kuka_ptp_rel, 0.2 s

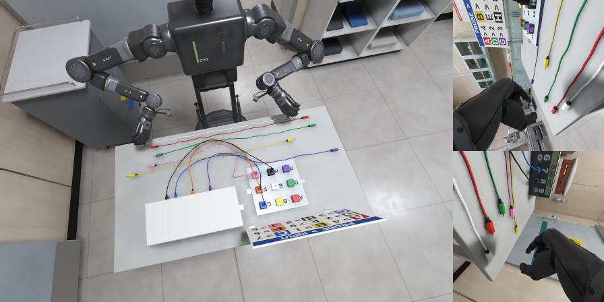R joints 7 84 -59 141 -17 -96 52, 262 -453 103, 6 -84 -54, 100 7 0, 13, tips 16 27 125, 15 67 125, 6 44 74, -10 40 66, -21 40 59. L joints 2 57 -46 144 -23 -111 32, 273 364 103, 0 78 -62, -100 0 -1, 13, tips 15 -27 124, 15 -66 125, 6 -44 74, -10 -41 66, -21 -39 60. Torso joints 351. Base. Camera 770 -48 1003, -36 3 -93, 19 98 -5

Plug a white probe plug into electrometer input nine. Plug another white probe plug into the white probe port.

R: PTP_REL {A1 -1.08, A2 -0.74, A3 -0.51, A4 -1.08, A5 0.60, A6 -2.07, A7 2.38}
R: GRIP(12.5)
L: PTP_REL {A1 -2.34, A2 0.52, A3 -3.43, A4 -1.12, A5 -5.77, A6 -0.16, A7 0.31}
L: GRIP(12.6)
